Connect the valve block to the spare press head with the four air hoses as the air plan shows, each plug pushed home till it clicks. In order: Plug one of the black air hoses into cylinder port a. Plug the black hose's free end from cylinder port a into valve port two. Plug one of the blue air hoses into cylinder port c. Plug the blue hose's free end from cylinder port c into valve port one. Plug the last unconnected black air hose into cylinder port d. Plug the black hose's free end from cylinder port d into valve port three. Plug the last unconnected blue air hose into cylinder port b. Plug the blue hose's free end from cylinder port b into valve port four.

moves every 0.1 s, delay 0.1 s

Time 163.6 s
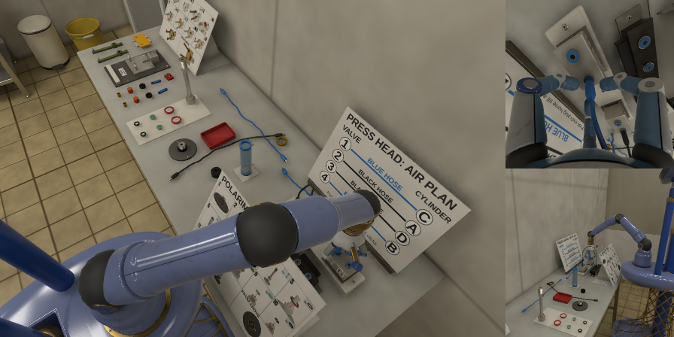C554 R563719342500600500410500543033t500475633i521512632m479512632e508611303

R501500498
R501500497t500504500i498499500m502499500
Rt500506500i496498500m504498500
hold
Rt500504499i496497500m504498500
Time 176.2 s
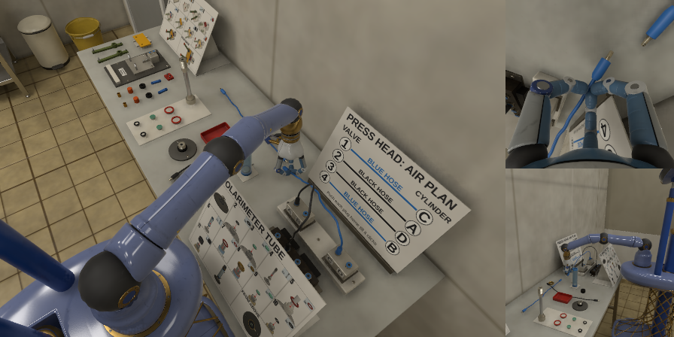C554 R535729416510597476589502546003t500489633i508506633m495506631e485645367

R500508500
R500517500t500503499
R500521500i498498498
R500519500m499498500
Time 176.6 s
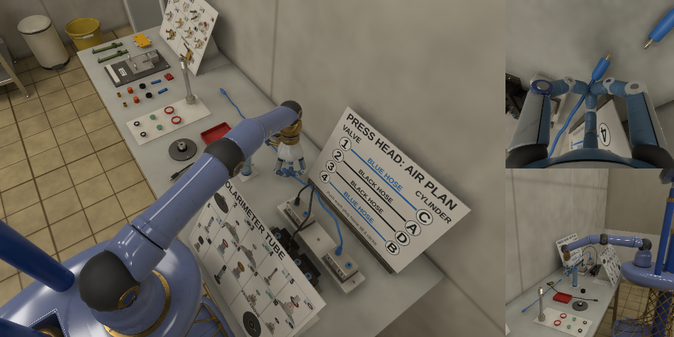C554 R535732416510597476589502545003t500488633i508506633m495506631e485647367

R500511500t500500499i501499499m496500501
R500504500t500495499i505502499m491502501
Rt500492499i509504500m489504501
Rt500492499m489504501
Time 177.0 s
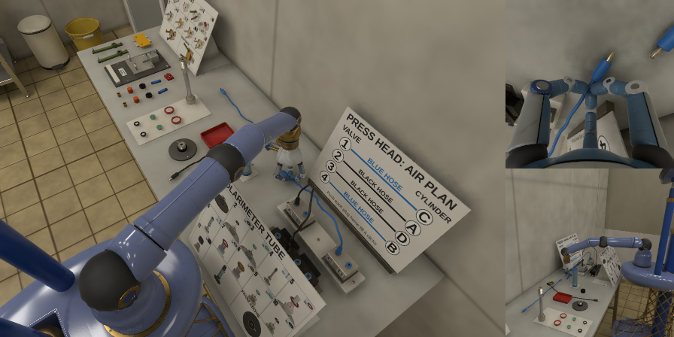C554 R535738416510597476589502545006t500487633i509506632m493506631e485652367

Rt500495500m494503501
hold
hold
Rt500501500
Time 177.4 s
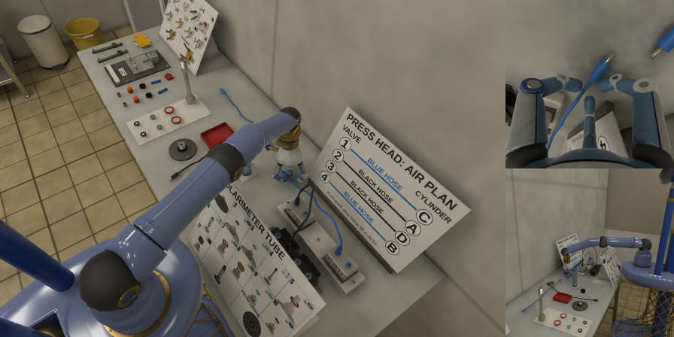C554 R535738416510597476589502546024t500479632i517510633m483510633e485652367

Rt500501500
R500500500
R500501500502500501500
R500502499503500501500
R500501499502500501500
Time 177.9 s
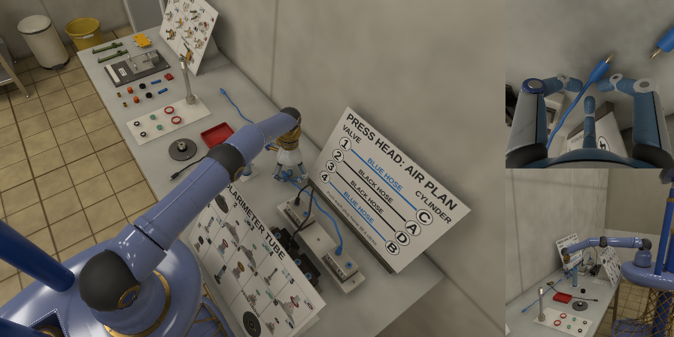C554 R535738416509597477589502546024t500480633i517510633m483510633e486651367

hold
hold
hold
R501500498503500501500
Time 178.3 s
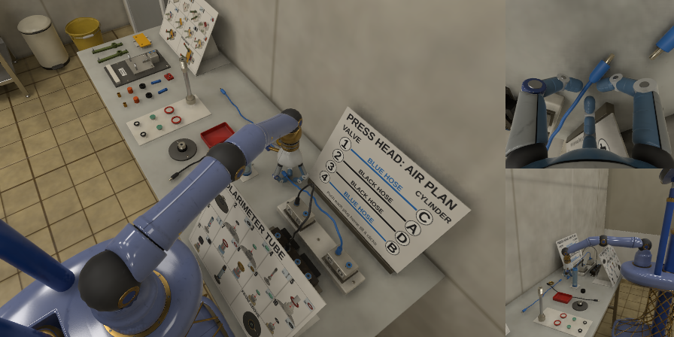C554 R535738416508597479589502546024t500480633i517510633m483510633e486650366

R501500496506500502500t500503500i497499500m502499500e510479490
Rt500505500i495497500m504498500
hold
R499500501t500504500i495497500m504497500
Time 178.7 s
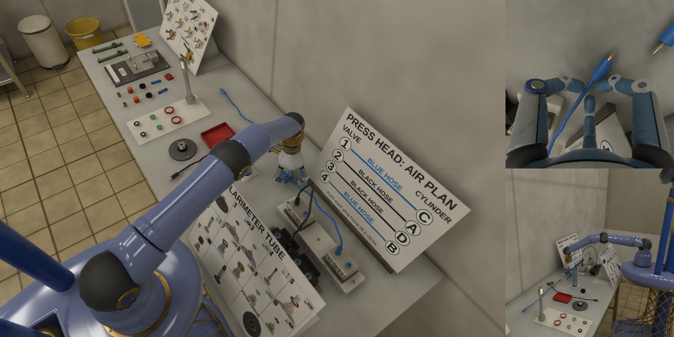C554 R535739415507598484589501546018t500484633i514508633m485509633e489644364

Rt500504500i495497500m504497500
Rt500504500m504497500
Rt500504500i497498499m504498500
Rt500506496i491495493m509495494
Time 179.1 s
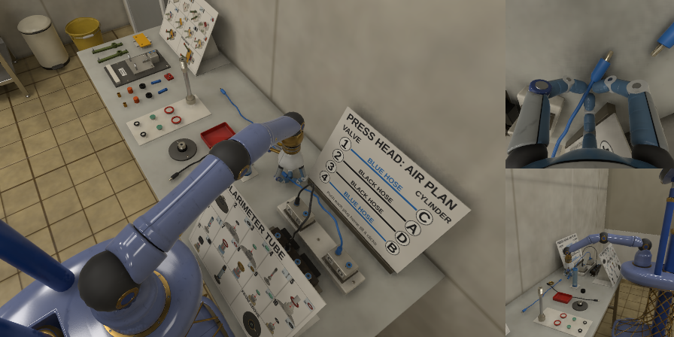C554 R535739415507598484589502546010t500487633i511506634m488507633e489644364

Rt500511491i483490486m516491487
Rt500512491i482490485m516491486
Rt500510494i486491489m512493491
R500498499t500508495i487492490
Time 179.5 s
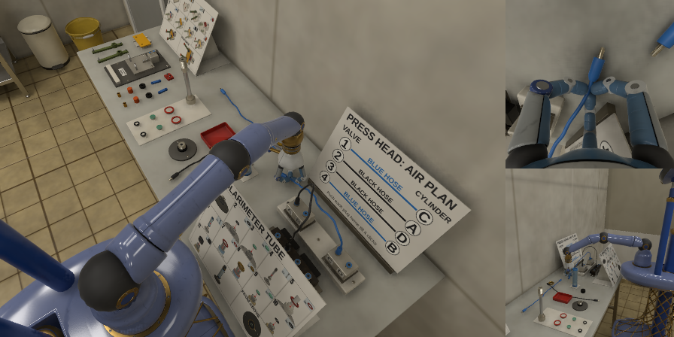C554 R535739415507598484589502546004t500489631i509505632m492505631e489644364

R500495499i488493491m509494493
R500491500t500507496i489493492m509494494
R499488500i490494492m508495494
R499483500t500506497i490494493
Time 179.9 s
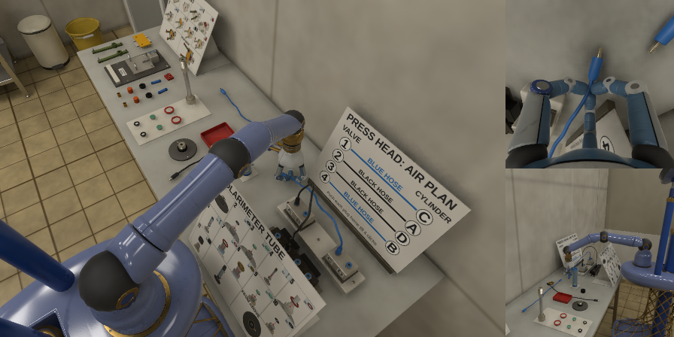C554 R535736415507598484589501546005t500489632i509505633m492505631e489642364

R500480500m507495495
R500486499i491494493
Ri491495494
Rt500505497m506496496
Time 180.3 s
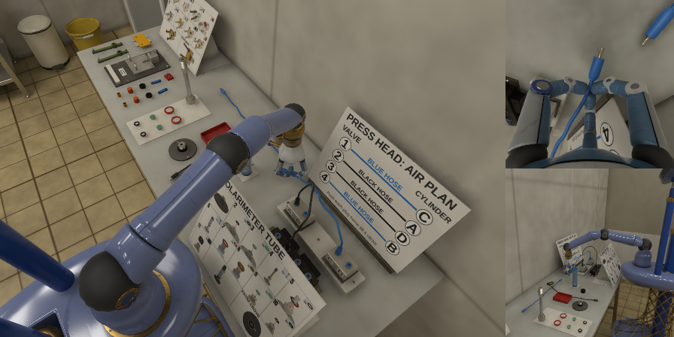C554 R535730415507598484589501546005t500489632i509505633m492506632e488637363

Ri492495494
hold
hold
Rm505496496
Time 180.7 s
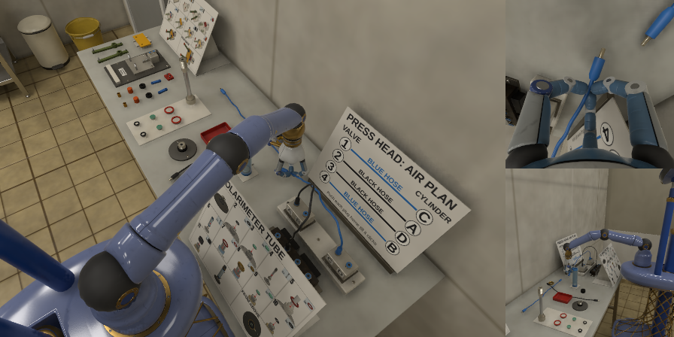C554 R535730415507598484589502546005t500489632i509506633m492506632e488637363

R498487498
R495465495
R493449492500501500500i493495495
R492444491500503500500
